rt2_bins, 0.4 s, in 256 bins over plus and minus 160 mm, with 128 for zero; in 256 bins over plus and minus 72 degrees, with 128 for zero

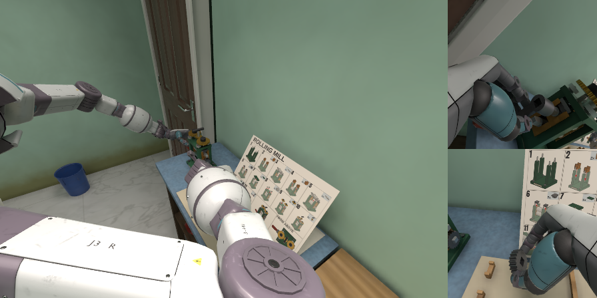R 644 6 107, 4 51 -86, 99 -13 -4, 20, tips 21 30 153, 23 86 155, 9 56 78. L 705 405 79, -3 -99 -16, -100 3 1, 12, tips 22 -40 153, 34 -72 155, 9 -73 154. Camera 311 -566 721, 46 70 -56, 83 -55 -1

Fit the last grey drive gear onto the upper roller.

0 154 183 134 156 121 132 243 128 128 128 128 128 128 128 128 128 128 128 128 128 128 128 254 128 128 128 128 128 128 128 128 128
